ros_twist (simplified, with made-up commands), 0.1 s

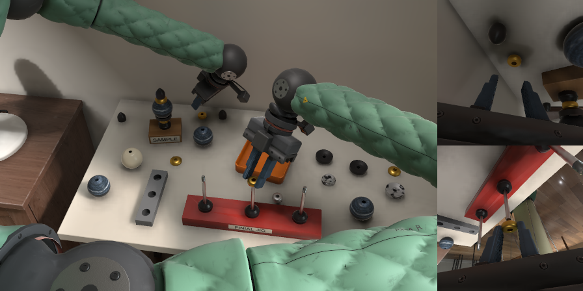R 555 -307 156, -43 26 -86, -52 -85 0, 25. L 877 -81 61, 20 46 -86, -91 41 0, 40. Base. Camera -78 -430 913, 67 21 -71, 28 -96 -2

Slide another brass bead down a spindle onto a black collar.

right_twist: {linear: {x: -0.001, y: -0.001, z: -0.127}, angular: {x: 0.00, y: 0.00, z: 0.00}}
right_gripper: {position: 0.015}
left_twist: {linear: {x: -0.001, y: -0.001, z: -0.105}, angular: {x: 0.00, y: 0.00, z: 0.00}}
left_gripper: {position: 0.040}
cmd_vel: {linear: {x: 0.000, y: 0.000}, angular: {z: 0.00}}
